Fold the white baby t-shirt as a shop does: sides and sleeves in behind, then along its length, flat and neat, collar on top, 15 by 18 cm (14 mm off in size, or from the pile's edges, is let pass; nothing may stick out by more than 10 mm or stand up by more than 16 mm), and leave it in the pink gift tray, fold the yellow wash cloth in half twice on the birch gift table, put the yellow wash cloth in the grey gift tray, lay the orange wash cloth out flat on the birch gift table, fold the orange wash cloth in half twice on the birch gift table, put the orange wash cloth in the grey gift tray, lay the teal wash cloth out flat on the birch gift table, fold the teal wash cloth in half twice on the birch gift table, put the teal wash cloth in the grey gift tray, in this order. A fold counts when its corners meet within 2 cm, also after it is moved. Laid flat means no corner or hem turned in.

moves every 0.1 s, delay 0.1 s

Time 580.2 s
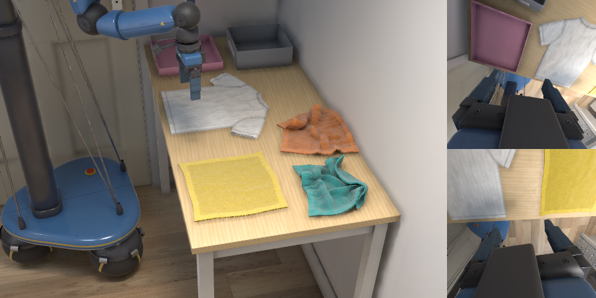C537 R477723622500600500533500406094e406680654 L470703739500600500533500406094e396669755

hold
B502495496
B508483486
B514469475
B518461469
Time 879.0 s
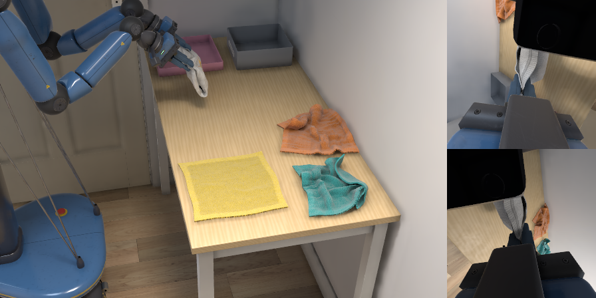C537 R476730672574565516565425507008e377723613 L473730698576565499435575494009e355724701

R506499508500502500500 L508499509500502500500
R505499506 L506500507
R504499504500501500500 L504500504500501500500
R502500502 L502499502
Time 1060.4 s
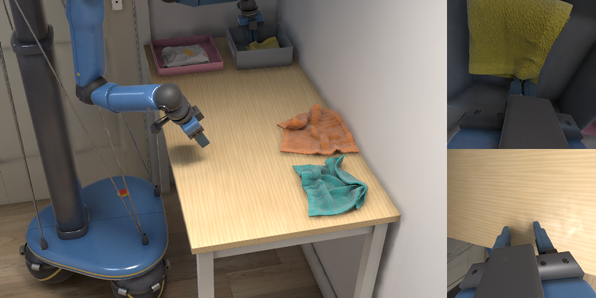C537 R484756608534585539546521414050e402726632 L534770790513599502403513481005e454698757

L500499500
L500497500
L500496500
L500495500500500500507
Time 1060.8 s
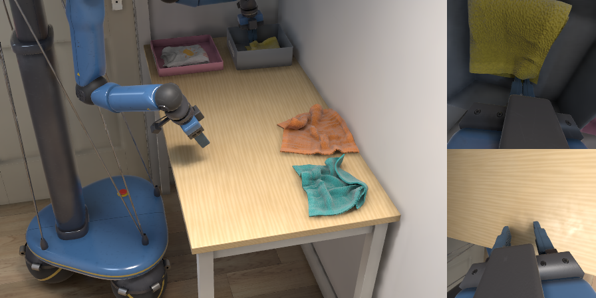C537 R484756608534585539546521414050e402726632 L534769790513599502403513481005e454698757

L500494500
L499494500
L499495500
L499497500
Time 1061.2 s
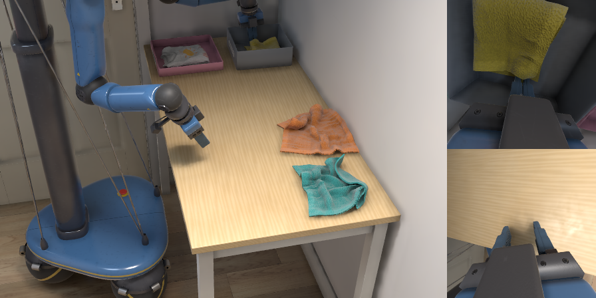C537 R484756608534585539546521414050e402726632 L533767790513599502403513481005e453699757

L497498499
L495498498
L495498498
L495499498
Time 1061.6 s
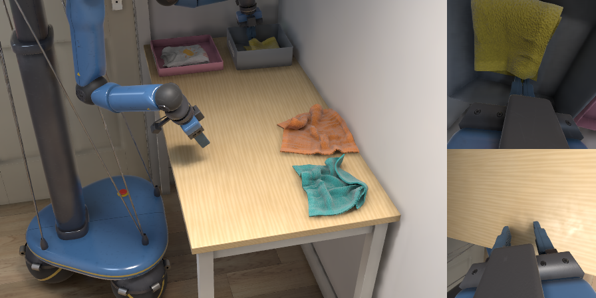C537 R484756608534585539546521414050e402726632 L532766789513599502403513481005e452700756

L495499498
L496500499
hold
hold
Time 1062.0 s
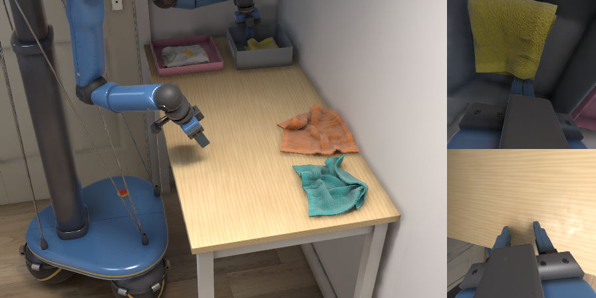C537 R484756608534585539546521414050e402726632 L530766789513599502403513481005e450702755

hold
L500500500
L500502500
L500503500
L501504500
L501504500
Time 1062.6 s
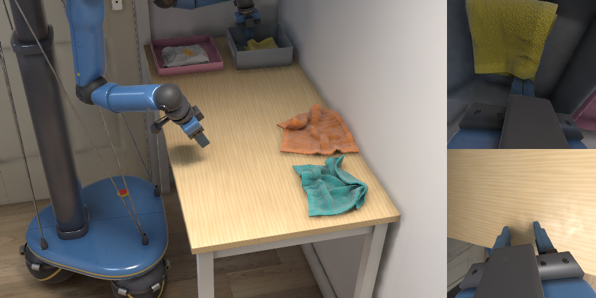C537 R484756608534585539546521414050e402726632 L530767789513599502403513481005e450702756

L501504500
L500504500
L500503500
hold
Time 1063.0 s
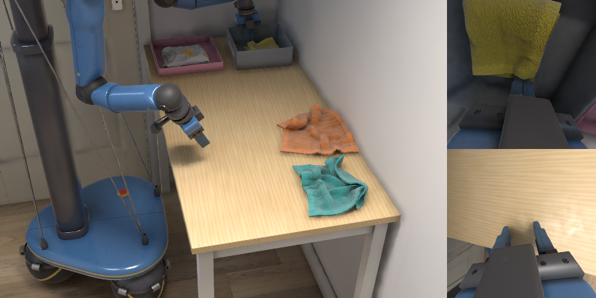C537 R484756608534585539546521414050e402726632 L531769789513599502403513481005e451702756

hold
hold
L498500499500500500531
L495500499
L492499498
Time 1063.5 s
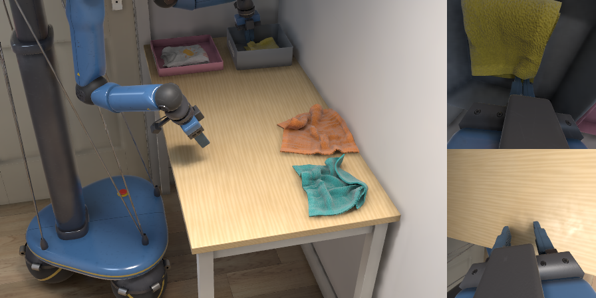C537 R484756608534585539546521414050e402726632 L530769789513599502403513481005e450702756

L491497498
L491494498
L492491499
L494490499
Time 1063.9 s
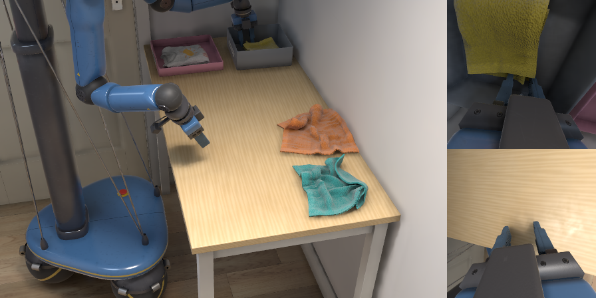C537 R484756608534585539546521414050e402726632 L527768788513599502403513481036e446706754

L498489499
L500488498
L501487497
L501488496
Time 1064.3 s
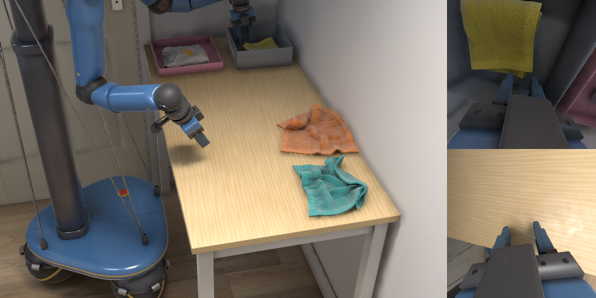C537 R484756608534585539546521414050e402726632 L525762787513599502403513481036e445707753

L502487496
L502487496
L502488496
L503489496
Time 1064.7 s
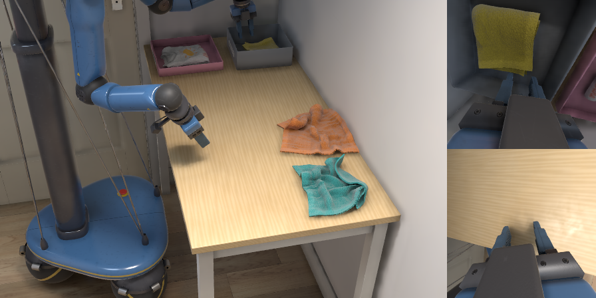C537 R484756608534585539546521414050e402726632 L526758786513599502403513481036e445707753

L504488496
L504489497
L504491497
L503493498
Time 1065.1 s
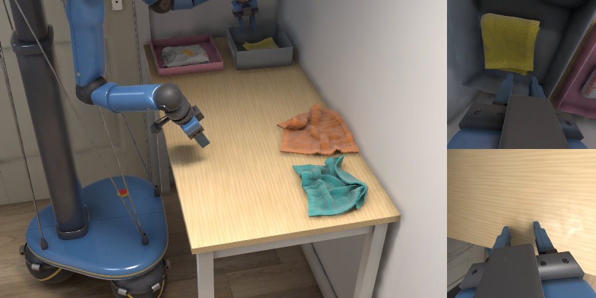C537 R484756608534585539546521414050e402726632 L528752784513599502403513481036e447705753

L502495499
L501497499
hold
hold
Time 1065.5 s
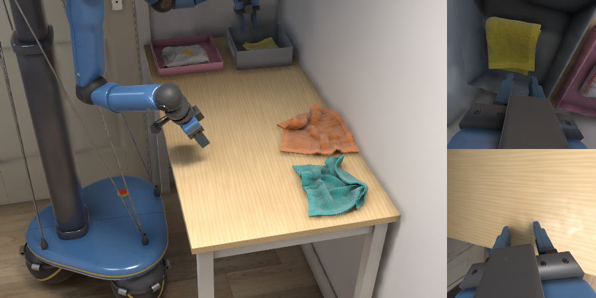C537 R484756608534585539546521414050e402726632 L529751783513599502403513481036e448705753

L500500500
L500500500500499500503
L500500500500497500500
L501500500500495500500
L501500500499492500500
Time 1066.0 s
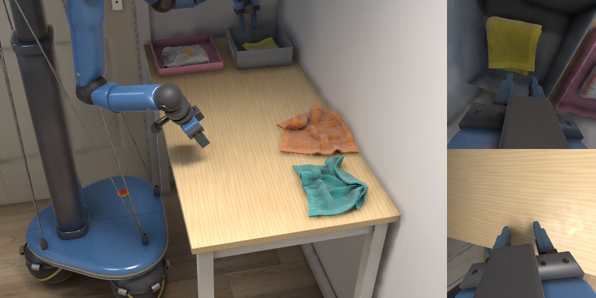C537 R484756608534585539546521414050e402726632 L529751783513599503403513478037e448705753

L501500500499490500500
L501501500498488500500
L502501500498486500500
L502501500498486499500
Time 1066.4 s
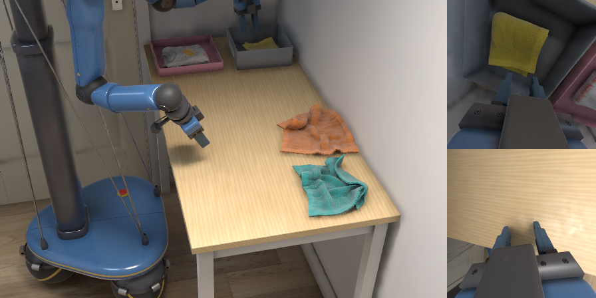C537 R484756608534585539546521414050e402726632 L529751783512599502408512462039e449704753

L502502500499486499500
L501502500499485500500
L502502500498486500500
L502502500498486500500
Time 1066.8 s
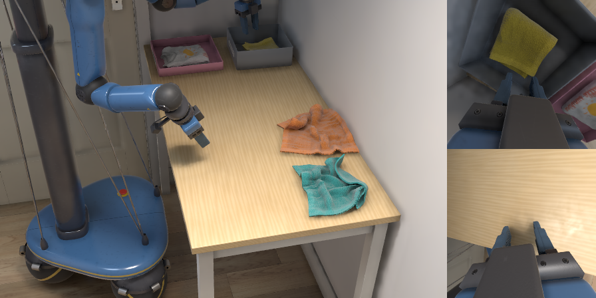C537 R484756608534585539546521414050e402726632 L530752783512599503419512442039e449704753

L501502500498486500500
L501502500498486499500
L502502501498486499500
L502502500498486500500
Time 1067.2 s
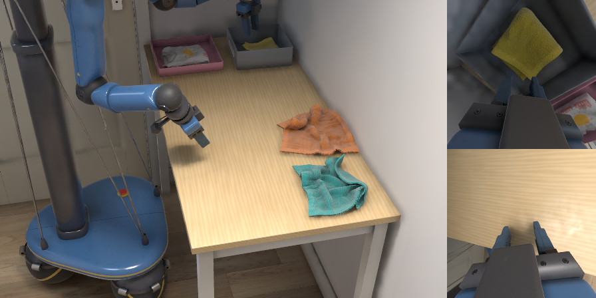C537 R484756608534585539546521414050e402726632 L531753783512599502433510426039e450703753

L502502500498486500500
L502502500499486500500
L501502500499486500500
L501503500498486500500
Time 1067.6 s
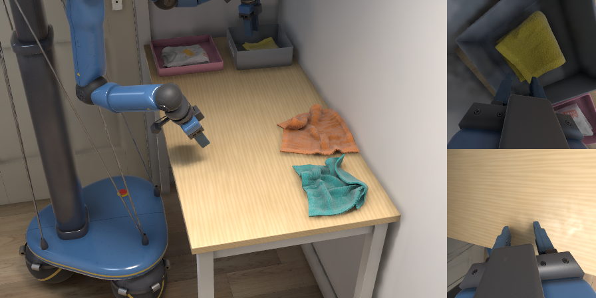C537 R484756608534585539546521414050e402726632 L532754784512599503451508413039e451702753

L502503500498486500500
L502502501498486499500
L501502500498486499500
L501503500498486500500
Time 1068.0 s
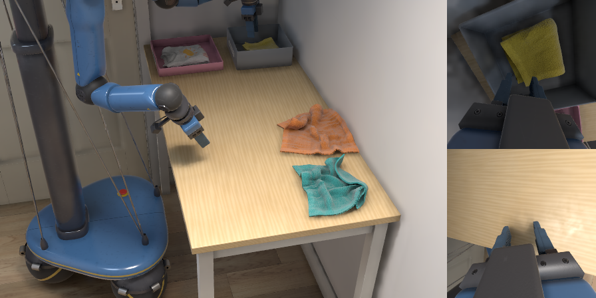C537 R484756608534585539546521414050e402726632 L533755784512599502471506405039e452702753

L502503500499486500500
L502502500499486500500
L501502500498486500500
L502503501498486500500
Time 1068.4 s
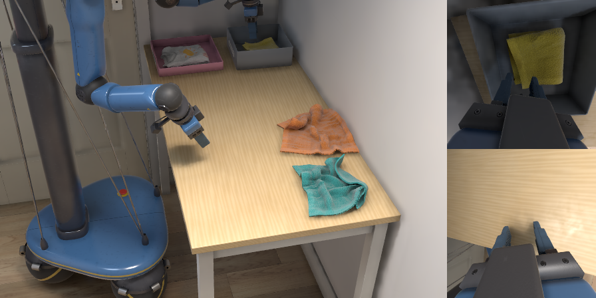C537 R484756608534585539546521414050e402726632 L533757784511599502492503400039e452701753

L502504501498486500500
L501505500499486500500
L501506500499485500500
L501507500498486500500
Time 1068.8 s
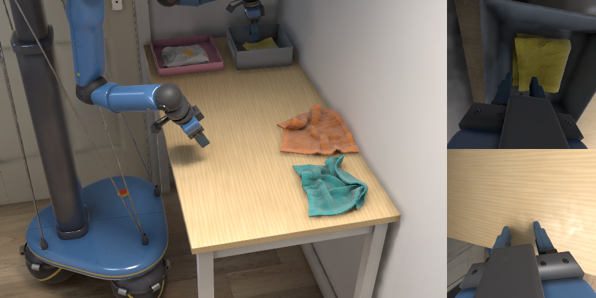C537 R484756608534585539546521414050e402726632 L534759784510599502517501401039e454700754

L502507500498487500500
L501512501499492500500
L502517501500497500500
L501517500
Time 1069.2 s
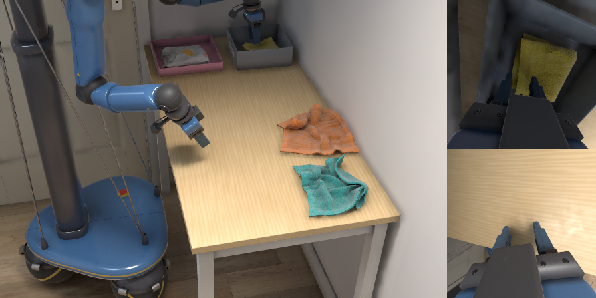C537 R484756608534585539546521414050e402726632 L535764784510599502529499404039e455698754

L500513500
L500508500
L500502500500500500497
L500500500500500500509
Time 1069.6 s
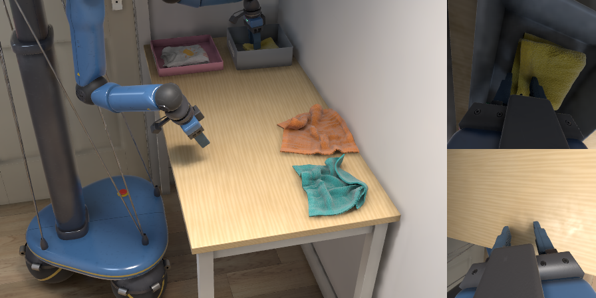C537 R484756608534585539546521414050e402726632 L535768784510599502530499405039e456697755

hold
L500500500
hold
hold
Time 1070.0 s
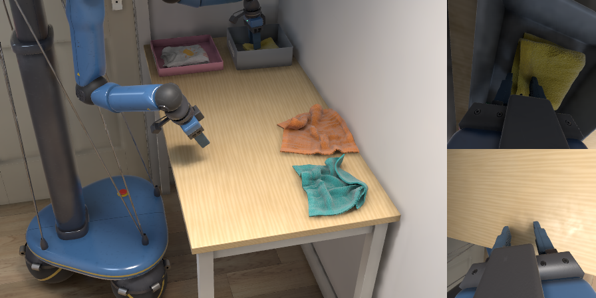C537 R484756608534585539546521414050e402726632 L535768784510599502530499405038e456697755

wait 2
L500500499500500500497
L501500498
L501501497
L501500498500500500496
L500500498
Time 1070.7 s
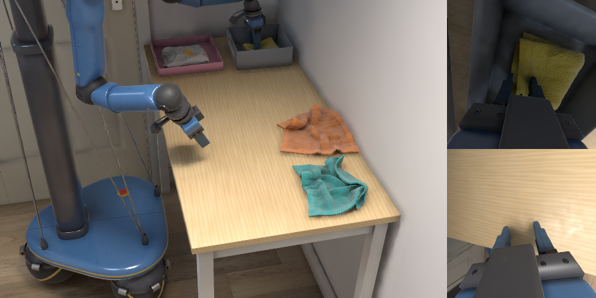C537 R484756608534585539546521414050e402726632 L536768783510599502530499405034e456697754

L501500497500500500497
hold
L501500498500500500497
L501500497
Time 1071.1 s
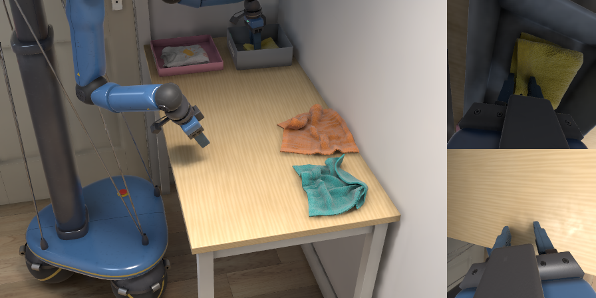C537 R484756608534585539546521414050e402726632 L536768782510600502530499405031e456697754

L500500497500500500497
L500500497
L501500498500500500497
hold
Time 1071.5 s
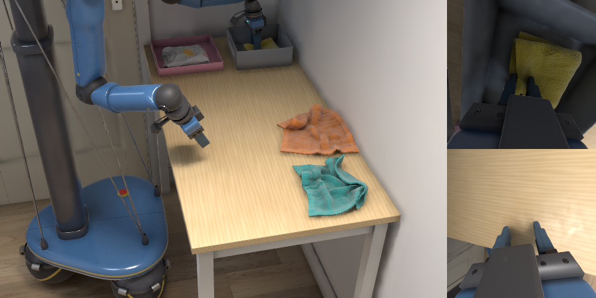C537 R484756608534585539546521414050e402726632 L536768781510599502530499405025e456697753

L500500500500500500497
hold
L500501500500500500497
hold
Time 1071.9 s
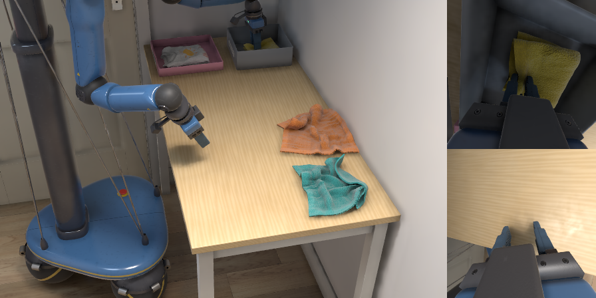C537 R484756608534585539546521414050e402726632 L536768781510600502530499405019e456697753

L500500500500500500497
hold
L500500500500500500497
hold
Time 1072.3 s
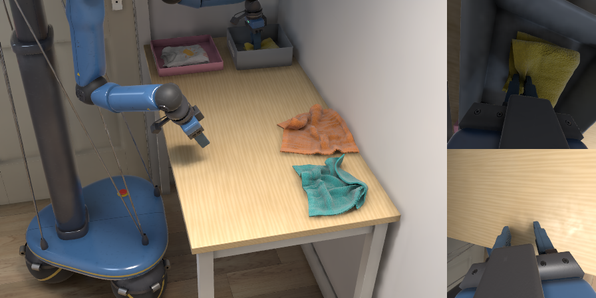C537 R484756608534585539546521414050e402726632 L536768781510600502530499405014e456697753

L499500500500500500497
hold
hold
hold
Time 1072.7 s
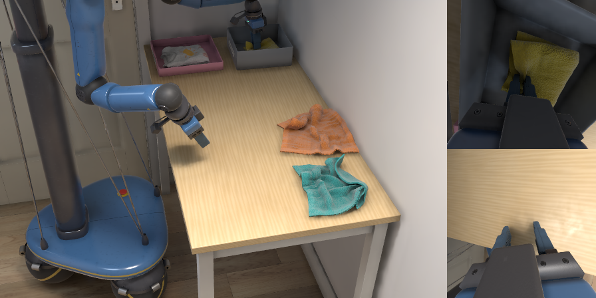C537 R484756608534585539546521414050e402726632 L536768781510599502530499405011e456697753

hold
L500500500
L500498501
L500496501
L501496501
L501497502
L502497503
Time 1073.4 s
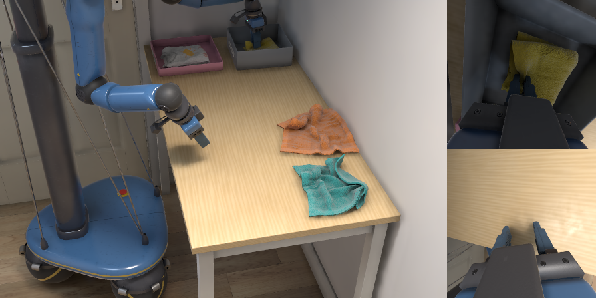C537 R484756608534585539546521414050e402726632 L536767781510600502530499405011e456697753

L503498503
L503498504
L504499505
L504500505
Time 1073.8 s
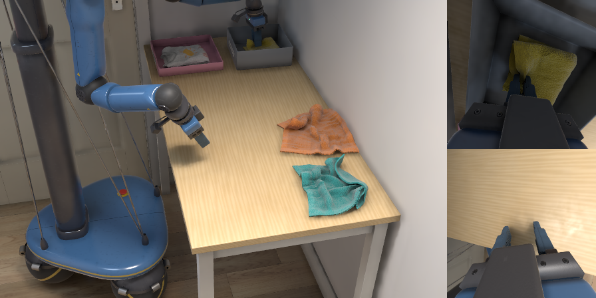C537 R484756608534585539546521414050e402726632 L537766783510600502530499405011e458695754

L503499505
L502499504
hold
hold
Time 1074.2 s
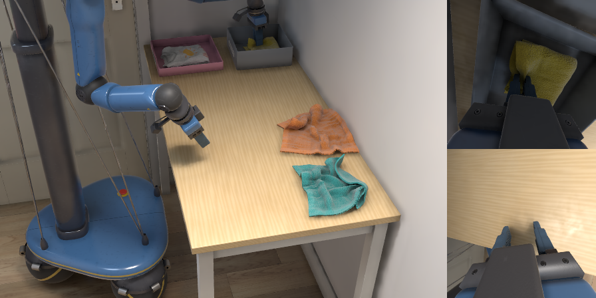C537 R484756608534585539546521414050e402726632 L539766785510600502530499405011e460692756

hold
hold
L499501499
L498502498
L497502498
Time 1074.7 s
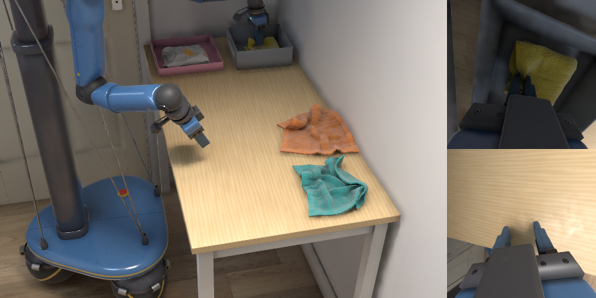C537 R484756608534585539546521414050e402726632 L539767784510600502530499405011e459693755

L497502499
L497502499
L498502498
L498501498
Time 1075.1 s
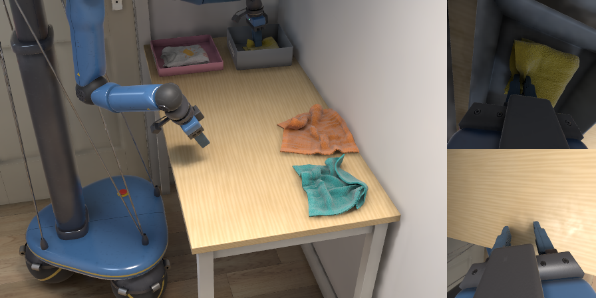C537 R484756608534585539546521414050e402726632 L538767784510600502530499405011e458694755

hold
hold
hold
L500500502500500500525
L499500504
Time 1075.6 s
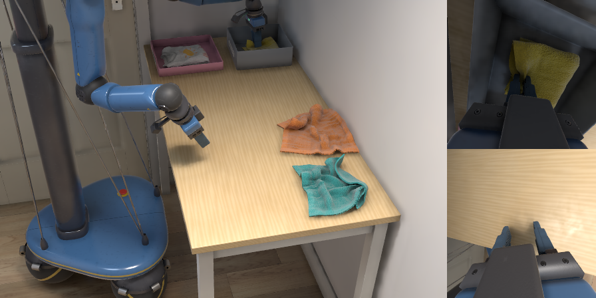C537 R484756608534585539546521414050e402726632 L537768783510600502530499405011e458695755

L499499506
L498497507
L498495508
L498493508
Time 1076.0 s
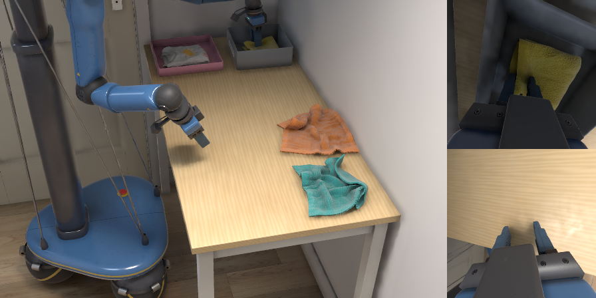C537 R484756608534585539546521414050e402726632 L537767786510600502530499405035e458694756

L500490506
L500489502
L502488500
L503489498501500500500
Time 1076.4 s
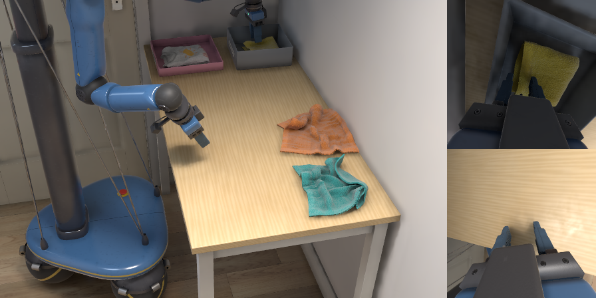C537 R484756608534585539546521414050e402726632 L537763788510599502530499405036e457694757

L503492498502501500500
L502496497502501500500
L502497497503501501500
L502497497504501501500
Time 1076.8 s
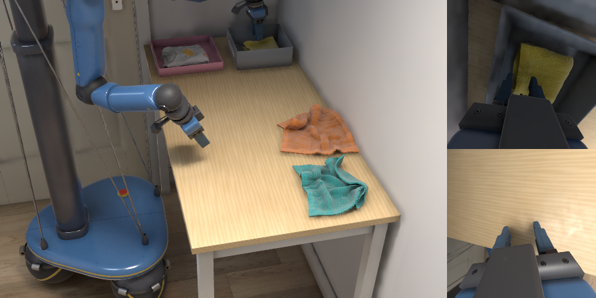C537 R484756608534585539546521414050e402726632 L538760787510599504529501404036e458695756

L501498498504501501500
L501499498504501501500
L501499498504500501500
L501499497503500501500
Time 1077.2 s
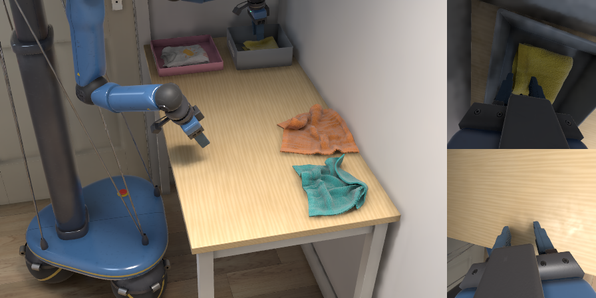C537 R484756608534585539546521414050e402726632 L539759786508599511527508404036e458695753

L500499498503501501500
hold
hold
L500500500
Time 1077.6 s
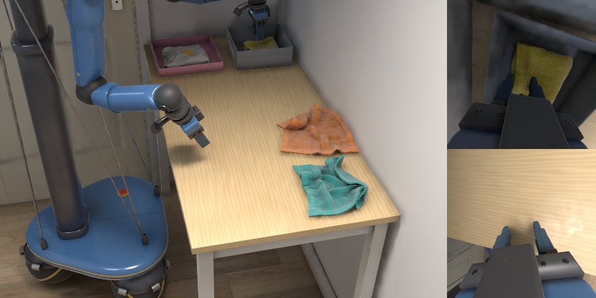C537 R484756608534585539546521414050e402726632 L539759785507599514527511404036e459695752

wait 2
L498501501498500499503
L496502503496501499500
L494505505493502499500
L493507506491502498500
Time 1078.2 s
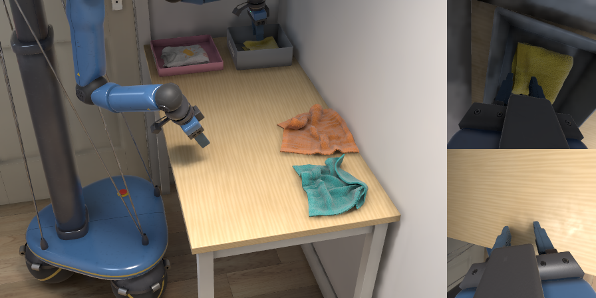C537 R484756608534585539546521414050e402726632 L538760786509599509526507404039e457695754

L494509506490502497500
L496512504489502498500
L499513502493502499500
L500513501
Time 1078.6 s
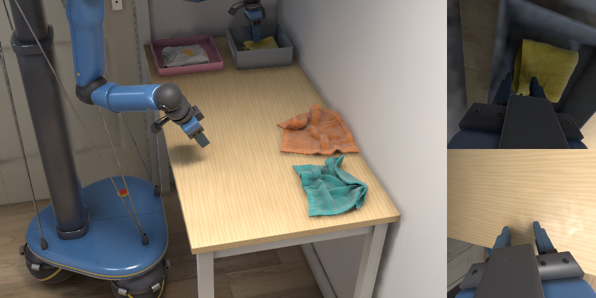C537 R484756608534585539546521414050e402726632 L535764788511599495523493403039e457694759

L500511500
L500508500
L500504500
L500501500500500500497
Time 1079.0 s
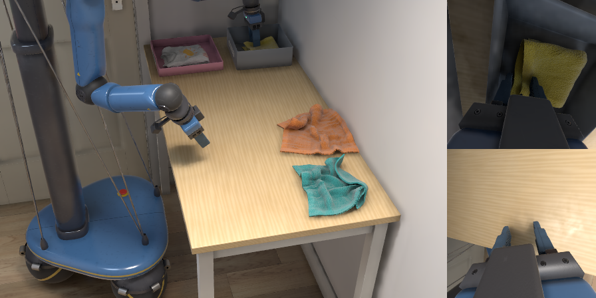C537 R484756608534585539546521414050e402726632 L536769789512599494522491403039e458692760

hold
hold
hold
hold
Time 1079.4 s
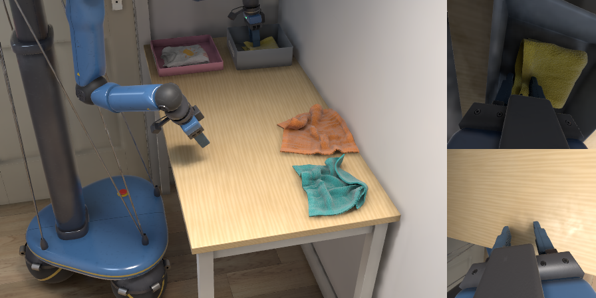C537 R484756608534585539546521414050e402726632 L536769788512599493522491403036e458692760

L500500499500500500497
L501500498500500500508
L501500498500500500497
L501500497
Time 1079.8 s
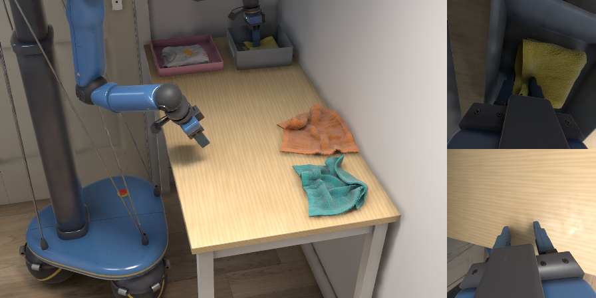C537 R484756608534585539546521414050e402726632 L536769788512599493522491403033e458692760

L500500497
L500500497500500500497
hold
L501500498500500500497
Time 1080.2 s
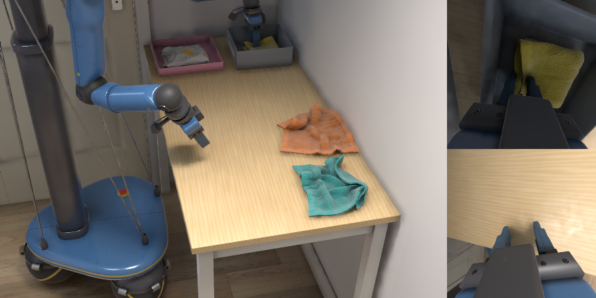C537 R484756608534585539546521414050e402726632 L536769787512599493522491403027e458693759

L501500497
L501500497500500500497
L500500497
L500500498500500500497
